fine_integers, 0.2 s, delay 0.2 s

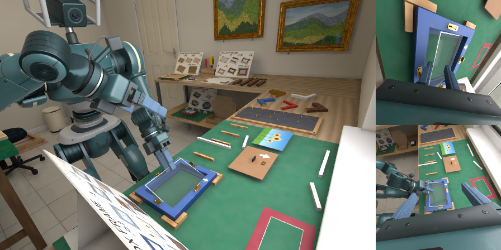R 548 -105 342, 3 74 -67, 100 2 7, 110. L 475 9 69, 56 -5 -82, 83 0 56, 30. Base. Camera 917 -372 496, -60 68 -42, 77 63 -9
54796,-10499,34246,-16942,-17905,-8334,11000,47512,861,6887,18739,18493,5272,3001,0,0,0

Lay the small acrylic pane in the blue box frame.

54805,-10501,34234,-16941,-17904,-8334,11000,44601,862,7561,18731,18489,5281,2991,-4,-1,-2
